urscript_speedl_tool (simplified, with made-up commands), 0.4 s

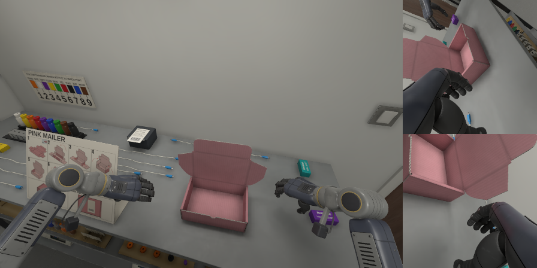R 305 570 348, 13 97 22, -65 -9 75, 63, tips 15 8 124, 21 85 125, 4 86 125, -12 86 121, -27 88 110. L -220 555 355, 3 90 43, -100 1 4, 67, tips 15 -6 124, 21 -87 125, 4 -87 125, -12 -88 121, -28 -90 109. Base. Head 7 38. Camera 1534, 0 61 79, 100 0 0

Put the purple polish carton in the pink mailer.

right: speedl(in_tool([-0.131, -0.121, 0.033, 0.23, 0.23, 0.97]), a=5)
right: rq_move(89)
right: set_thumb([0.000, 0.000, 0.000])
right: set_index([0.000, 0.000, 0.000])
right: set_middle([0.000, 0.000, 0.000])
right: set_ring([0.000, 0.000, 0.000])
right: set_little([0.000, 0.000, 0.000])
left: speedl(in_tool([0.063, 0.165, -0.038, -0.08, 0.01, -0.17]), a=5)
left: rq_move(78)
left: set_thumb([0.000, 0.000, 0.000])
left: set_index([0.000, 0.000, 0.000])
left: set_middle([0.000, 0.000, 0.000])
left: set_ring([0.000, 0.000, 0.000])
left: set_little([0.000, 0.000, 0.000])
set_base([0.000, 0.000, 0.000])
set_head([0.00, 0.00])
